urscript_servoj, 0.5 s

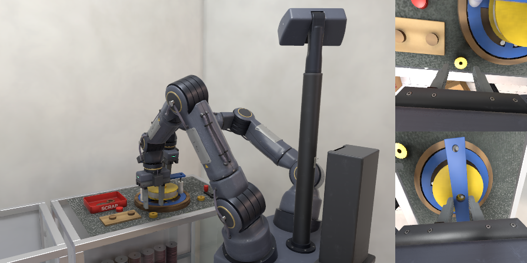R joints -13 63 56 67 -69 90 -10, 515 91 107, 17 -4 -99, 96 -23 17, 29. L joints -7 20 -3 107 -23 56 5, 426 219 53, 0 0 -100, -23 -97 0, 48. Torso joints 573. Base. Camera -463 923 516, 68 -71 -18, -72 -70 1
servoj([-0.2297, 1.1054, 0.9854, 1.1689, -1.1971, 1.5791, -0.1715]) # right
rq_move(187) # right
servoj([-0.1176, 0.3559, -0.0508, 1.8746, -0.4037, 0.9736, 0.0797]) # left
rq_move(144) # left
set_torso([0.573])
set_base([0.000, 0.000, 0.0000])

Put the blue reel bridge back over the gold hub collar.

servoj([-0.2155, 1.1504, 1.0019, 1.0709, -1.1253, 1.6234, -0.2499]) # right
rq_move(255) # right
set_base([0.000, 0.000, -0.0002])
